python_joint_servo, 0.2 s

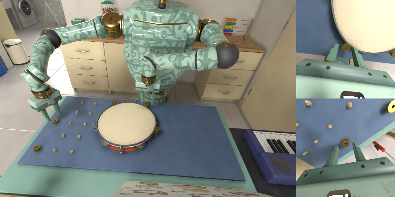R joints 64 74 -63 96 109 -99 -12, 464 -463 60, 0 0 -100, 89 -46 0, 41. L joints 104 4 -106 112 112 -89 130, 347 -37 89, 1 0 -100, -8 -100 0, 42. Torso joints 253. Base. Camera 974 -23 603, -78 -1 -62, -6 100 5
right.servo_j([1.114, 1.290, -1.095, 1.677, 1.907, -1.724, -0.203])
right.gripper.move(0.041)
left.servo_j([1.807, 0.068, -1.846, 1.953, 1.956, -1.559, 2.273])
left.gripper.move(0.042)
torso.move(0.253)
base.move(0.000, 0.000, 0.000)

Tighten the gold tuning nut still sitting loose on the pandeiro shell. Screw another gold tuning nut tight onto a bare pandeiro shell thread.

right.servo_j([1.066, 1.268, -1.104, 1.650, 1.845, -1.645, -0.238])
left.servo_j([1.782, 0.067, -1.852, 1.945, 1.931, -1.561, 2.275])
